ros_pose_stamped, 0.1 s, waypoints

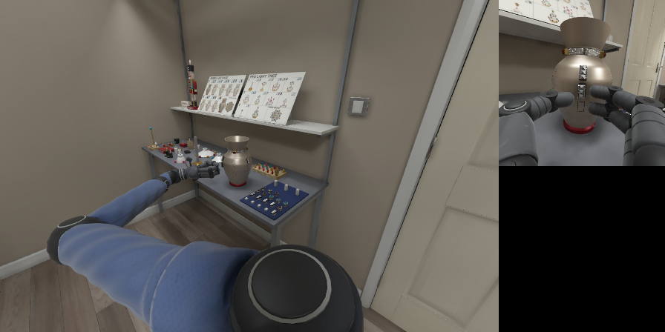R 547 -975 875, -80 -59 13, -59 80 0, 22, tips 0 -24 159, 15 21 160, -15 21 160. Base. Head -72 22. Camera 85 -94 1284, 28 -88 -39, -95 -31 0
pose: {position: {x: 0.5474, y: -0.9748, z: 0.8753}, orientation: {x: 0.207, y: -0.626, z: 0.234, w: 0.715}}
gripper: {position: 0.0225}
thumb: {thumb_x: 0.0000, thumb_y: -0.0237, thumb_z: 0.1586}
index: {index_x: 0.0152, index_y: 0.0212, index_z: 0.1605}
middle: {middle_x: -0.0152, middle_y: 0.0213, middle_z: 0.1603}
base: {forward: 0.0000, left: 0.0000, turn_left: 0.000}
head: {pan: -1.259, tilt: 0.390}

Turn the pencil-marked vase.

pose: {position: {x: 0.5564, y: -0.9682, z: 0.8751}, orientation: {x: 0.208, y: -0.624, z: 0.234, w: 0.716}}
gripper: {position: 0.0248}
thumb: {thumb_x: 0.0000, thumb_y: -0.0245, thumb_z: 0.1586}
index: {index_x: 0.0152, index_y: 0.0223, index_z: 0.1605}
middle: {middle_x: -0.0152, middle_y: 0.0224, middle_z: 0.1603}
head: {pan: -1.243, tilt: 0.394}
